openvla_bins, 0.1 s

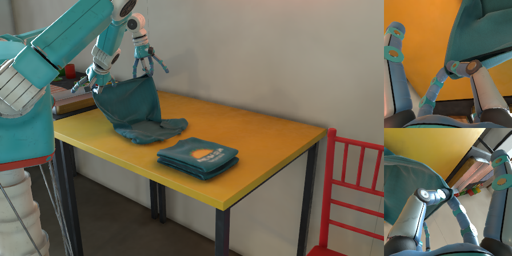R -353 -146 1374, -39 44 81, -38 -88 29, 0, tips 0 -7 122, 75 0 122, 0 7 121, -75 0 122. L -173 -227 1589, 25 89 38, -29 45 -85, 0, tips 0 7 122, 75 0 122, 0 -7 121, -76 0 122. Base. Camera 534, -1 -93 -36

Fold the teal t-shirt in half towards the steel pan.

131 129 126 128 131 128 0 128 128 128 128 128 128 128 128 128 128 128 128 134 129 124 129 131 129 0 128 128 128 128 128 128 128 128 128 128 128 128 128 127 130
